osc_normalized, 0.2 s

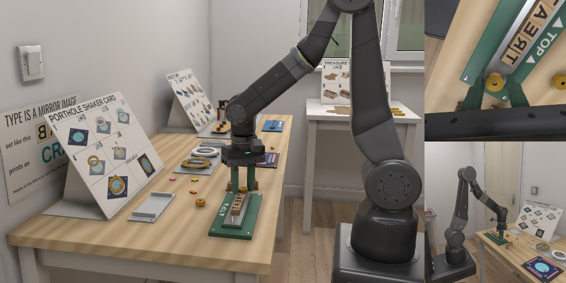R 419 -42 41, 0 0 -100, 75 66 0, 34. Base. Camera 179 961 452, 30 -92 -26, -95 -31 -1

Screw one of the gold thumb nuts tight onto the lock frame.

[-0.003, -0.002, -0.004, -0.002, 0.003, 0.667, 0.37, 0.000, 0.000, 0.000]
